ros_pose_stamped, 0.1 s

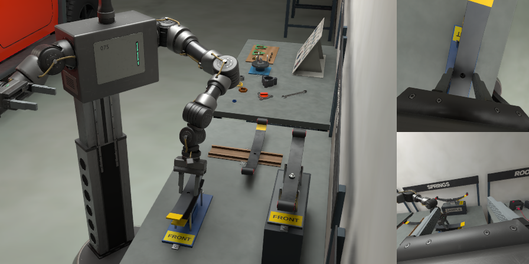R 436 -428 574, 75 66 -7, 66 -75 6, 110. L 564 -3 126, 17 -23 -96, -81 -59 0, 46. Camera 1709 -863 1169, -69 54 -49, 62 78 0
right_pose: {position: {x: 0.4358, y: -0.4282, z: 0.5740}, orientation: {x: -0.676, y: -0.279, z: -0.645, w: 0.221}}
right_gripper: {position: 0.1100}
left_pose: {position: {x: 0.5639, y: -0.0028, z: 0.1259}, orientation: {x: 0.882, y: -0.449, z: 0.129, w: 0.066}}
left_gripper: {position: 0.0456}

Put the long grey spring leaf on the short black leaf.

right_pose: {position: {x: 0.4346, y: -0.4284, z: 0.5743}, orientation: {x: -0.676, y: -0.279, z: -0.645, w: 0.220}}
left_pose: {position: {x: 0.5630, y: -0.0026, z: 0.1294}, orientation: {x: 0.882, y: -0.449, z: 0.130, w: 0.066}}
left_gripper: {position: 0.0355}
